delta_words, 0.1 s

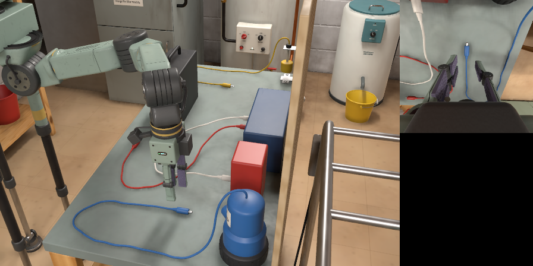R -71 617 699, 3 100 -1, -22 0 -97, 38. Base. Camera 694, -1 56 83, 100 2 0

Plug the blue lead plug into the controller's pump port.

R right 1 down 6 tipaway 0 B500500500
